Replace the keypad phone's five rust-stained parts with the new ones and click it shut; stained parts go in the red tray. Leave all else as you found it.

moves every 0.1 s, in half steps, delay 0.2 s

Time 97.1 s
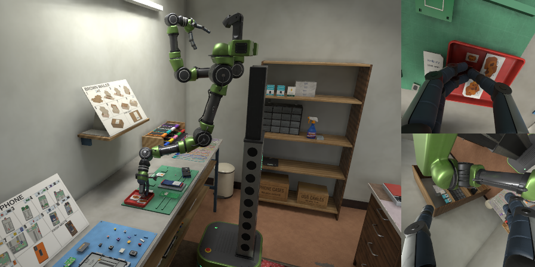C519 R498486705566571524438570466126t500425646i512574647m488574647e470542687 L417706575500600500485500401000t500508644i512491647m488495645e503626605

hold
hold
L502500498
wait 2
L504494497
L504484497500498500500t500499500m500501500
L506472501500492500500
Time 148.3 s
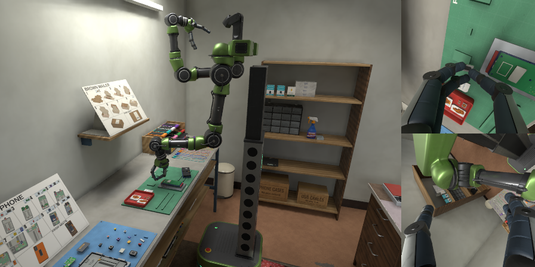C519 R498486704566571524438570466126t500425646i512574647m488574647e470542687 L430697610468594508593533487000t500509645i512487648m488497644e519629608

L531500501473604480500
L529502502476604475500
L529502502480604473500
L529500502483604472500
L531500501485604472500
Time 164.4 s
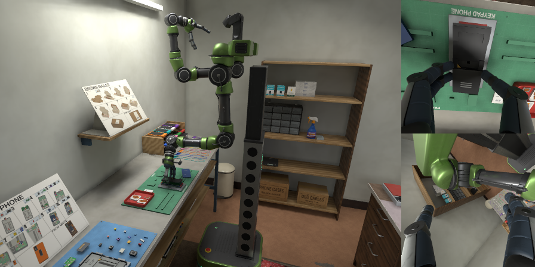C519 R498486704566571524438570466126t500425646i512574647m488574647e470542687 L451698611503600497471498404047t500531644i512467647m488467646e539629606

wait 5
L500504498
L500506498
L500510498
L499512496
L501510496
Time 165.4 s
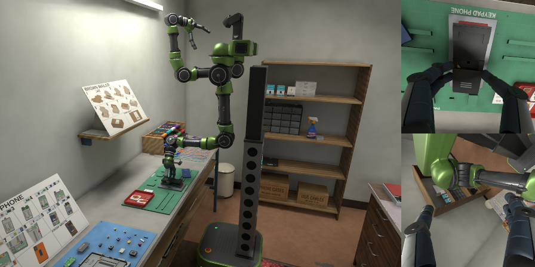C519 R498486704566571524438570466126t500425646i512574647m488574647e470542687 L450699611503600497471498404047t500531644i512467646m488467646e538629606

hold
L505504493
L505504491
L505504491504500499500
L503504491506500501500
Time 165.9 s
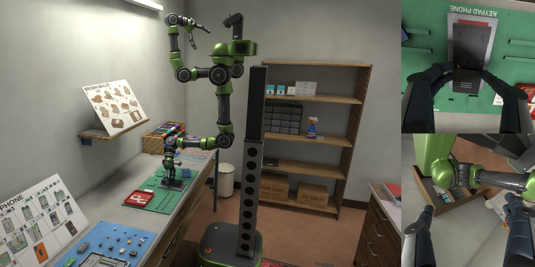C519 R498486704566571524438570466126t500425646i512574647m488574647e470542687 L450700611503600497471498404047t500531644i512467646m488467646e538629606

L503506493509500503500
L503506495509500503500
hold
L502504498504500501500
hold
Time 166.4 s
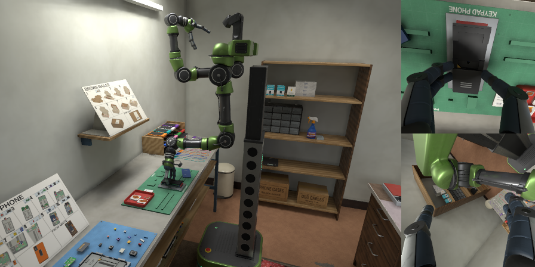C519 R498486705566571524438570466126t500425646i512574647m488574647e470542687 L451701610502600501471502404047t500531644i512467646m488467646e540629606

hold
hold
hold
hold
hold
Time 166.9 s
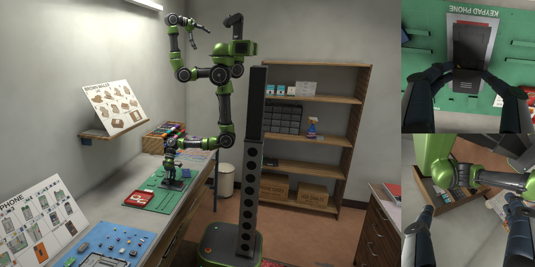C519 R498486704566571524438570466126t500425646i512574647m488574647e470542687 L451701610502600503471503404047t500531644i512467646m488467646e540629606

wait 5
Lt500474492i500525493m500525493
Lt500492499i500508499m500508499
Lt500501500i500499500m500499500
Lt500502500i500498500m500498500
Lt500502500i500497500m500497500
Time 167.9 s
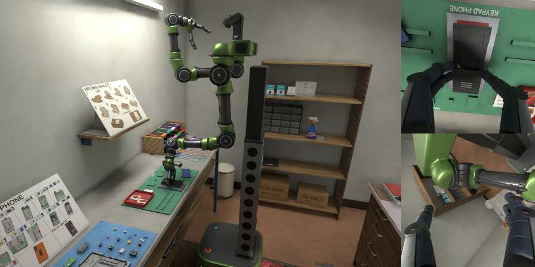C519 R498486704566571524438570466126t500425646i512574647m488574647e470542687 L451701610502600503471503404048t500532645i512467647m488467647e540629606

hold
Lt500501500i500498500m500498500
Li500499500m500499500
Lt500502500
L501498496t500502500
L501492496t500502501
L501484496t500502501
L500478498t500495501i500505500m500505500
L496478503499500506500t500488500i500512500m500512500
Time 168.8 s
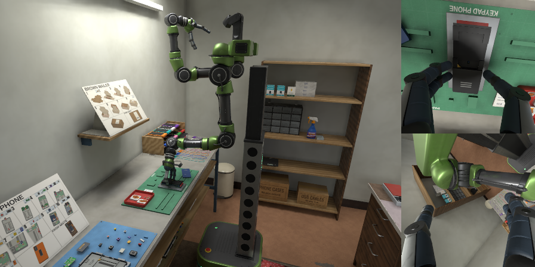C519 R498486704566571524438570466126t500425646i512574647m488574647e470542687 L451701610502600503471503404056t500536645i512463647m488463647e540629606

L495482505498502511500t500488500i500512500m500512500
L497490505498502511500t500499500i500504500m500504500
Lt500488497i500509498m500509498
Lt500496500i500504500m500504500
Lt500488497i500509498m500509498
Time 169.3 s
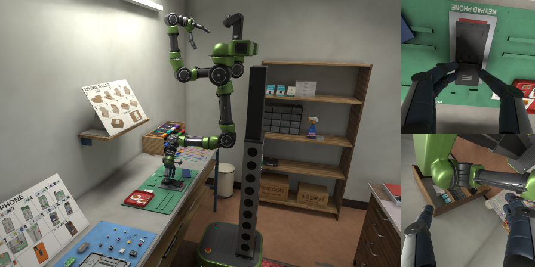C519 R498486704566571524438570466126t500425646i512574647m488574647e470542687 L450697611499600502471501404036t500527646i512473647m488473647e542628605

L499504496t500478490i500519494m500519494
Lt500503501i500499501m500499501
hold
L502506498i500490503m500490503
L502508498
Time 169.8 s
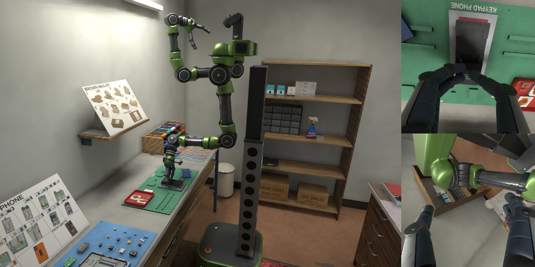C519 R498486704566571524438570466126t500425646i512574647m488574647e470542687 L450697611497600501470500405004t500509640i512488643m488488643e542628605

L502510498
L502512498
L504516497
L504518497
L503524495
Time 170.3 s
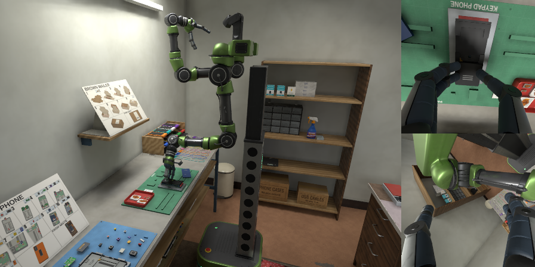C519 R498486704566571524438570466126t500425646i512574647m488574647e470542687 L449697611497600501470500404028t500523645i512478646m488478646e542628605

L503528495i500500501
L503532495t500497499i500502500m500503499
L503536495t500491498i500506499m500507498
L503538495t500485496i500511498m500511497
L504538497t500478492i500517496m500515495
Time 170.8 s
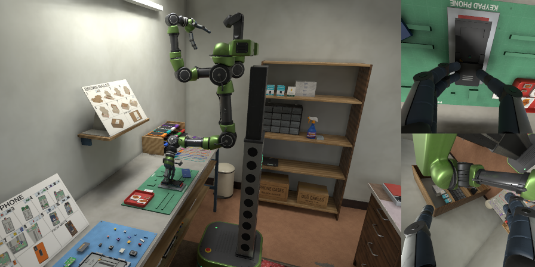C519 R499486705566571524438570466126t500425646i512574647m488574647e470543687 L449698611496600501470500405028t500523645i512478645m488478646e541628606

L504538497t500479492i500518496m500513496
Lt500491497i500514499m500506499
L502528488t500502501i500509501m500499501
L502518486t500509504i500501503m500494503
L502508486t500516506i500494505m500487505
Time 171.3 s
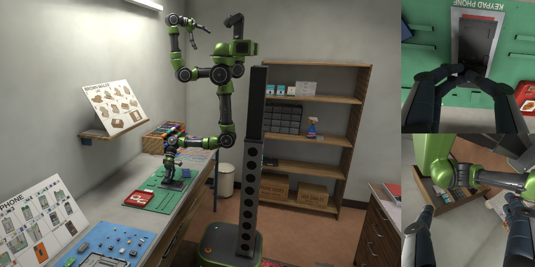C519 R499486706566571524437570465126t500425646i512574647m488574647e470543687 L450700613497600502470501405000t500503637i512486640m488493641e540628606

L502500488t500520507i500490506m500483506
L503492491t500519506i500491506m500483505
L505488495498500500500t500518505i500491505m500485504
L506484497t500515503i500492503m500488502
L504484497t500510502i500493502m500497500
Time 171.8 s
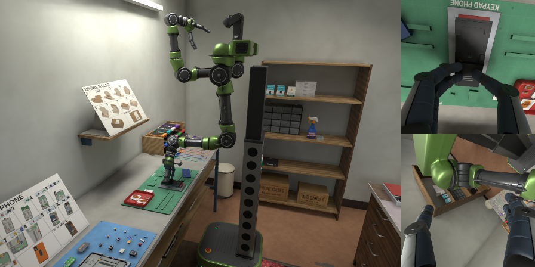C519 R498486704566571524438570466126t500425646i512574647m488574647e470543686 L449698611497600502471501404020t500518643i512480645m488481645e541628606

L504486497t500499500i500499500m500502500
L502492498t500495499i500502499m500504499
L501496496t500494499i500503499
hold
Lt500498500m500501500
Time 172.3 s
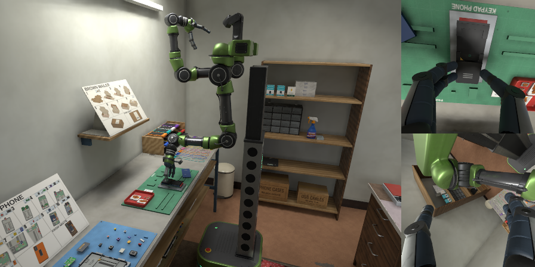C519 R498486705566571524438570466126t500425646i512574647m488574647e470542687 L450695611497600501471500404039t500529646i512473647m488474647e542628605

hold
hold
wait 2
L502502498500498500500t500501500m500499500
L495502495500494500500t500508500i500492500m500491500
L487500492502486500500
